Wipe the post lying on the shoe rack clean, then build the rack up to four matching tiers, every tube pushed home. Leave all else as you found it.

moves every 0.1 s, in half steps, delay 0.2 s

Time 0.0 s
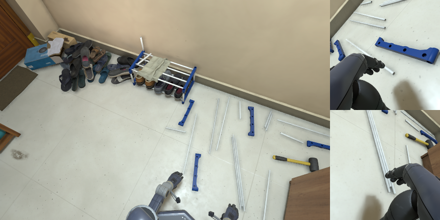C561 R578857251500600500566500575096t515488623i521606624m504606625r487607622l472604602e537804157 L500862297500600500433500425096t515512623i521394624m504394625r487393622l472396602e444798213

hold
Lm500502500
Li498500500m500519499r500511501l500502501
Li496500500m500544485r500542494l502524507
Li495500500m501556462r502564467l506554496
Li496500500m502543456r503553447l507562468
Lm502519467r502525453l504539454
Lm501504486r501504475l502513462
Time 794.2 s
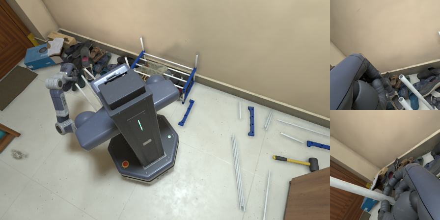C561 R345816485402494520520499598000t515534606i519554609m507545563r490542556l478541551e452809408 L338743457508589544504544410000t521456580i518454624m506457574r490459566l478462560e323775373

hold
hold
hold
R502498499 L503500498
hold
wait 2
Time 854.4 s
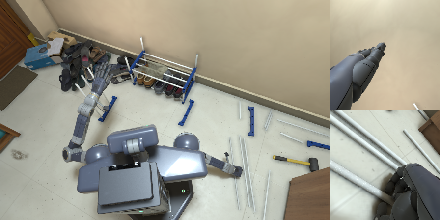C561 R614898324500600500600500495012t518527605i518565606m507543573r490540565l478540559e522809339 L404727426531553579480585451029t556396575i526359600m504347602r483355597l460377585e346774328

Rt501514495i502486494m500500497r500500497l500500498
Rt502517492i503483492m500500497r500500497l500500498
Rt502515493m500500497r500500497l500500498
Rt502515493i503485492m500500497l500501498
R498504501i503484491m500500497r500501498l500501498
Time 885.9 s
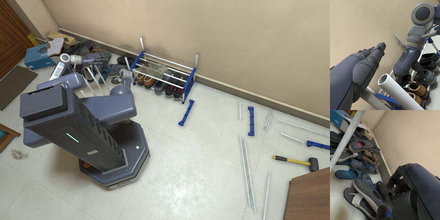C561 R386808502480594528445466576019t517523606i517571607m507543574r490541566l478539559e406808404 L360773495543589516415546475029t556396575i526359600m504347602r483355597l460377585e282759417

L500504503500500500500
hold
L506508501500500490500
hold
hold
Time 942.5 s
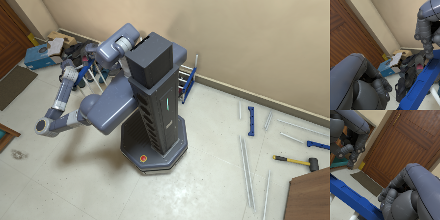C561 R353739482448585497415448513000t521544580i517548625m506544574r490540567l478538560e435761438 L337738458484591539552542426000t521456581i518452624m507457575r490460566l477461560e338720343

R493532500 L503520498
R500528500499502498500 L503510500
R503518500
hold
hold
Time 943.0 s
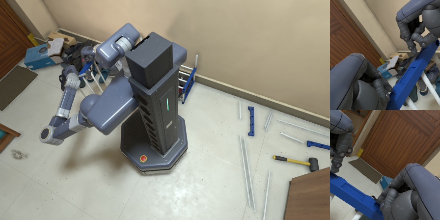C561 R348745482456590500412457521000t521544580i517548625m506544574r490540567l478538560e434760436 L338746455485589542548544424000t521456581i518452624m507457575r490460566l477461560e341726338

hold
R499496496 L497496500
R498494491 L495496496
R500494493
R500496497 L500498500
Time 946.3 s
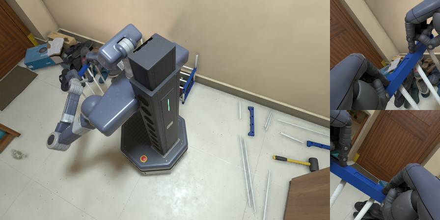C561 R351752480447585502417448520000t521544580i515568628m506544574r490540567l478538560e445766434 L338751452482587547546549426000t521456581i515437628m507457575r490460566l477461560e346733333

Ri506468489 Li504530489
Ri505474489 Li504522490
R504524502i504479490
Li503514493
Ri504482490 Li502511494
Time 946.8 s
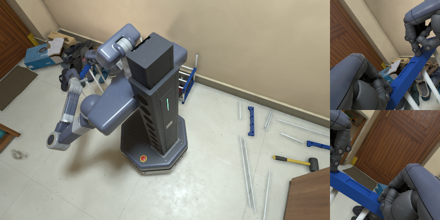C561 R350749480445583502419446520000t521544580i518544623m506544574r490540567l478538560e445767434 L338750453482586549546551427000t521457581i518457623m507457575r490460566l477461560e346734333

Ri504484491 Lt500499500i502509495
R500528503500500493500i503485491 L493524498494498499500i502508496
R500534503500500490500i503486492 L493534498490496497500
R498542504498498487500i503488493 L492542499486496495500i502509495
R498550504497498482500i502490494 L487552500485496494500i501505498
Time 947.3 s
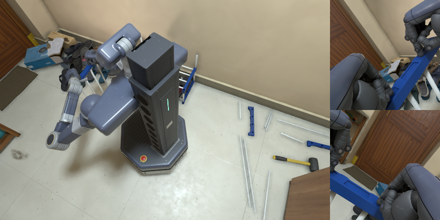C561 R350749480446584503418446521000t521543581i519539621m506544574r490540567l478538560e444766434 L339749453483586548546550427000t521457581i519461621m507457575r490460566l477461560e346733333

R498558504497498480500i502489494 L487558500486494495500i501504498
R498564504497498480500i502490495 Li501506497
R497566502496498481500i502489495 L491558502489498496500i501508497
Ri502487495 Li501510496
R498564501i502487495
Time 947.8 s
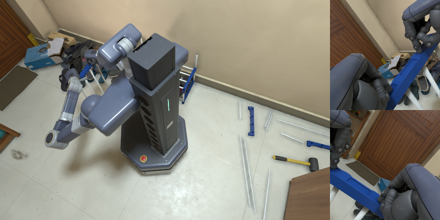C561 R350750480451587502415452520000t521544580i517547624m506544574r490540567l478538560e441764435 L338750452482588544548547426000t521456581i518452625m507457575r490460566l477461560e345732334

hold
Li502513495
hold
Ri503484494 Li503515494
R498566501 L496556505i503516494
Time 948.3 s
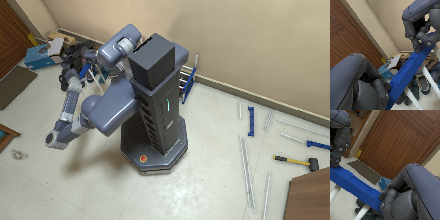C561 R350750480452588502414453520000t521544580i517551625m506544574r490540567l478538560e441764435 L338750452482588544548547426000t521456581i516448626m507457575r490460566l477461560e345732334

R497580502i503483493 L499570506i503517493e506516505
R496590501 L502582506i502518493e511522504
R497592500i503482493 L505584506
R494508505499500498500 L492508506499500498500i503520493
hold
Ri502483492 Li504516492
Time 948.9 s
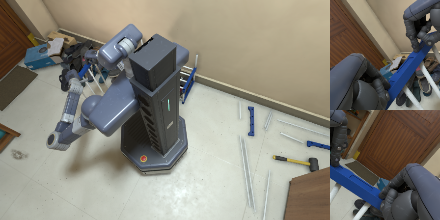C561 R350750481450587503416451521000t521544580i518555627m506544574r490540567l478538560e442765435 L338751452480587546547549427000t521456581i516444627m507457575r490460566l477461560e346733333

Ri502486493 Li504515493
Ri502488494 Li503513493
R501516504499500496500i502491495
Ri502492496 Li503510495
R502520506499500496500i501494497 L497520500494498499500i502509495
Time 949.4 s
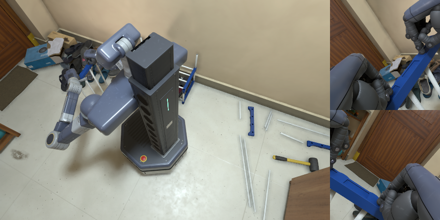C561 R349749481450587502416451521000t521542581i519540622m506544574r490540567l478538560e441765435 L337750453481587546547549427000t521457581i518459622m507457575r490460566l477461560e345733333

R502528503500500493500i501495497 L498528501493498498500i501505497
R500538500497500490500i501496498 L502536506491500494500i501503498
R499546498496498488500i500497498 L505544506488500494500i501506497e494496515
R496554498496496485500i500497498 L504550509488500494500i500503498
R495556496i501496498 L504552509i499501500
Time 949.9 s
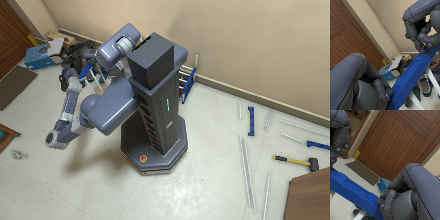C561 R349749481451587502415452521000t521543581i519539621m506544574r490540567l478538560e441764435 L337749453482588545548547426000t521456581i519460621m507457575r490460566l477461560e345732334

Ri500498499 Li499500500
Ri500498499 Li499500500
Ri498499499
Ri500494498 Li500503499
Ri500493497 Li500503499
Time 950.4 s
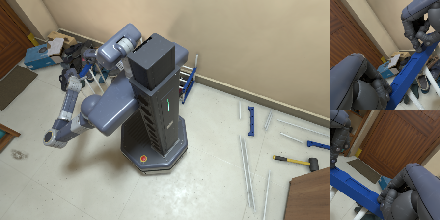C561 R349749481453588502414454520000t521544580i517546624m506544574r490540567l478538560e440763436 L337750453483589543549545425000t521456580i517454624m507457575r490460566l477461560e343730335

R496552498i500493497 Li499503499
R494558499 L507554512
R492572499i500492497 L506564515i500506498
R492576499 L508568517
R492578496i501488496 Li501509497
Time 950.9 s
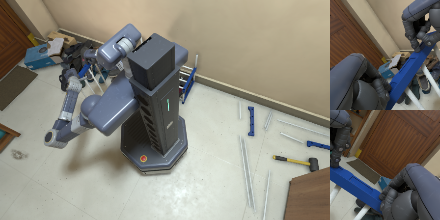C561 R349750481453588502414453521000t521544580i516553626m506544574r490540567l478538560e440764436 L337750453482588543549546426000t521456581i517449625m507457575r490460566l477461560e344731335

R492578496 Li501511497
R494578495 L508564517
R494578495i502482495
R495574496i503481494 L506560515i502514496
R493576498i503480494 Li502515495
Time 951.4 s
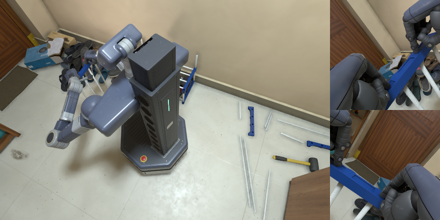C561 R349751481451587503415451521000t521544580i515558627m506544574r490540567l478538560e442764435 L337751454481588544548548427000t521456581i516445626m507457574r490460566l477461560e345733336

R493578498i504480493 Li502514495
R495580496i504480492 L505560514i503515494
R496582498
R496584498i504479492 Li503515494
R496586498 Li502516493
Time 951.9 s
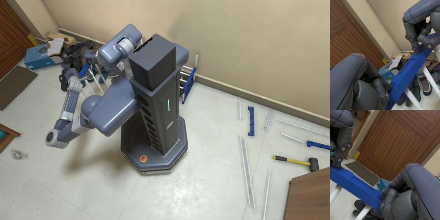C561 R349751481450587503415451521000t521544580i516554626m506544574r490540567l478538560e442765435 L337750454481588544548548426000t521456581i517449625m507457574r490460566l477461560e344732336

R495588496i505478491 L508560514
R495510506499500498500i505479491 L495508506499500498500i499515493
L494510505i500515493
Ri504483492
Ri503488494 Li501506497
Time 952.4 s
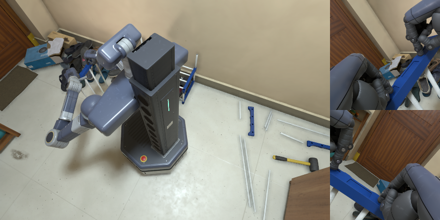C561 R348750482449586503416449521000t521544580i518541622m506544574r490540567l478538560e442765435 L336750455482587545549548427000t521456581i519460622m507457574r490460566l477461560e344732336

Ri503491495
Ri502492496 Li501504498
R501520502499500496500 L500518500i500503499
R500526500498500491500i502494497 L501524502494500499500i500502499
R498532497499498488500i501494497 L505530504493500498500i500502499
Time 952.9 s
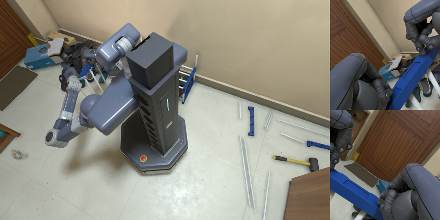C561 R348750482449586503416450521000t521543581i519540621m506544574r490540567l478538560e442765436 L336749455482587545548548427000t521456580i519461621m507457574r490460566l478461560e344732336

R496538495498498487500i501494497 L509538506492502496500i500503499
R495544494495498486500i501495498 L512542509491502494500i499500500
Ri500494497 L509544508
L504542509i498500500
R495544494i499494497 Li499502499
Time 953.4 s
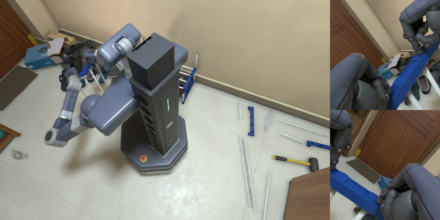C561 R348750482453588502414454521000t521543581i520542622m506544574r490540567l478538560e440763436 L337750454482589542548545425000t521457580i518456623m507457574r490460566l477461560e344731337

R495544494498496491500
R496544495i498495498 Li499503499
Ri500495498 Li499505498
hold
R497546500i499495498 L503542508i500507497
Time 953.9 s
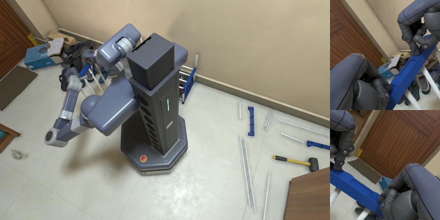C561 R348750481454589502413454520000t521544580i517546624m506544574r490540567l478538560e439763436 L337750454482589543548546425000t521456581i517450625m507457574r490460566l477461560e344731337

R497558500 L505554504e507514500
R496568498i499495498 L508564501i500507497e510520497
L505564504i501513496
L503564508i502517494
Ri500491497 Li503520494
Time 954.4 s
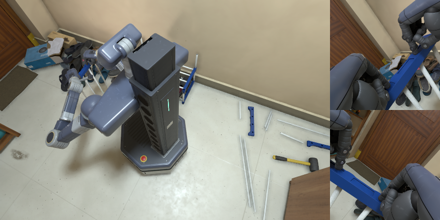C561 R348750481452588502415452520000t521544580i517550625m506544574r490540567l478538560e441764436 L338751453481587544548548426000t521456581i515442627m507457575r490460566l477461560e345732336

R494564499 L503564510
Ri500490496 Li504522493
R493562500i501490496 L502564509i504522493
L502566509i504522492
Ri501490496 L503568508i504522492
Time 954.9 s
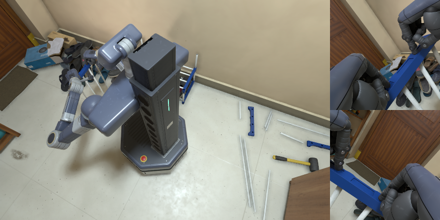C561 R348750481451587502415452520000t521544580i517550625m506544574r490540567l478538560e441764436 L338751453480587545547549427000t521456581i516442627m507457574r490460566l477461560e345734335

Ri501490496 Li504524491
R494562499i501490496 L503570510i505527490
L502572509i507529489
R493560500i501489496 Li507529489
Ri501489496 L503574508
